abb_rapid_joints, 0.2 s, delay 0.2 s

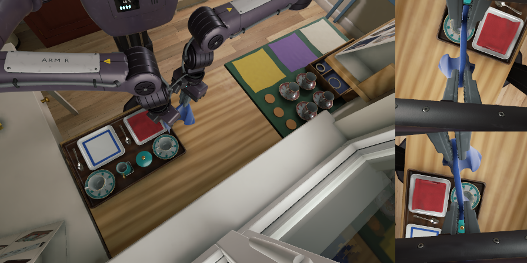R joints 99 31 -102 111 -71 10 59, 409 -42 286, -7 18 -98, 93 36 0, 8. L joints 95 33 -98 123 -72 -3 110, 377 37 285, 7 -18 -98, -94 -35 0, 8. Torso joints 856. Base. Camera 668 -137 886, -26 26 -93, 46 88 12
T_ROB_R: MoveAbsJ [98.5,31.2,-101.9,110.8,-70.6,9.9,59.4], vmax, fine, tool0;
T_ROB_R: g_MoveTo 8.1;
T_ROB_L: MoveAbsJ [95.5,33.0,-98.2,122.7,-72.5,-3.0,109.7], vmax, fine, tool0;
T_ROB_L: g_MoveTo 7.8;
Set_torso [856.0];
Set_base [0.0,0.0,0.0];

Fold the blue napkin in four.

T_ROB_R: MoveAbsJ [98.6,31.5,-101.9,110.9,-70.7,9.9,59.3], vmax, fine, tool0;
T_ROB_R: g_MoveTo 4.2;
T_ROB_L: MoveAbsJ [95.6,32.7,-98.2,122.6,-72.6,-2.9,109.9], vmax, fine, tool0;
T_ROB_L: g_MoveTo 4.5;
Set_base [-17.6,101.5,6.6];
